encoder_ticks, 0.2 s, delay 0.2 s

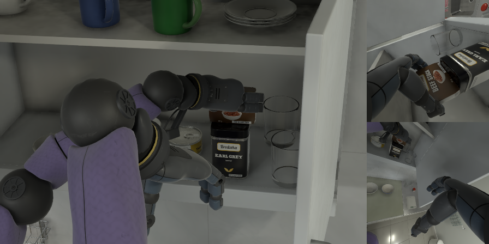R joints 159 -7 -101 39 -59 105 -133, 351 11 1775, 0 0 -100, 100 0 0, 83, tips 17 -11 104, 26 92 107, 7 92 107. L joints 128 21 -115 36 98 -45 -54, 710 340 1677, 67 61 -42, -67 74 0, 83, tips 17 13 102, 26 -96 103, 7 -96 103. Torso joints 619. Camera 24 -482 2232, 50 72 -49, 81 -59 -4
3854,1972,900,2490,1377,3247,533,83,17,-11,104,26,92,107,7,92,107,3503,2287,741,2458,3158,1539,1439,83,17,13,102,26,-96,103,7,-96,103,619

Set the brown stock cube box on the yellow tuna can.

3854,1972,900,2489,1377,3247,532,83,17,-11,104,26,92,107,7,92,107,3501,2285,744,2450,3161,1537,1432,75,17,5,105,26,-88,106,7,-92,105,619
